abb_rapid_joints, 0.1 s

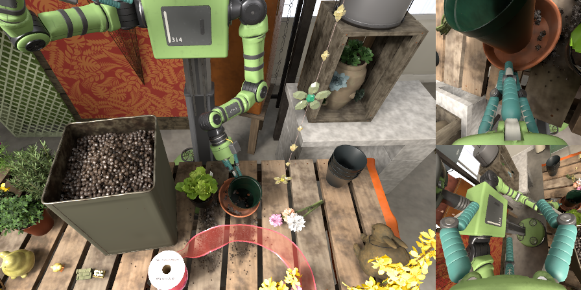R joints 97 46 -43 94 -30 94 -29, 330 -103 643, -35 80 -48, 93 37 -5, 102. L joints 8 10 -39 104 -26 -95 63, 459 160 58, 49 40 -78, 51 -85 -12, 12. Torso joints 890. Camera 970 96 867, -63 0 -78, 1 100 -2
T_ROB_R: MoveAbsJ [96.7,45.7,-43.2,94.4,-30.2,93.8,-28.6], vmax, fine, tool0;
T_ROB_R: g_MoveTo 101.9;
T_ROB_L: MoveAbsJ [8.2,9.5,-38.7,104.1,-25.8,-95.4,63.0], vmax, fine, tool0;
T_ROB_L: g_MoveTo 12.1;
Set_torso [890.5];

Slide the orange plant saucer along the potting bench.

T_ROB_R: MoveAbsJ [96.7,45.8,-43.1,94.7,-30.1,93.7,-28.6], vmax, fine, tool0;
T_ROB_L: MoveAbsJ [7.8,9.7,-39.1,104.7,-26.7,-95.2,63.6], vmax, fine, tool0;
T_ROB_L: g_MoveTo 0.0;
